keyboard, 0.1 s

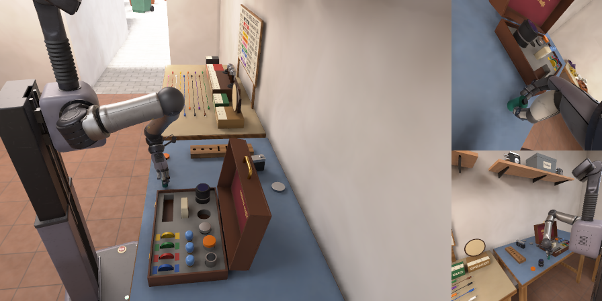R -223 765 916, 0 100 0, 37 -1 -93, 25, tips 13 21 104, 20 58 105, 5 59 105, -8 34 56. Base. Camera 803, 2 56 83, 100 -4 0

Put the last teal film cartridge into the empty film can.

> x5 index 0 -3 0 middle 0 -2 0
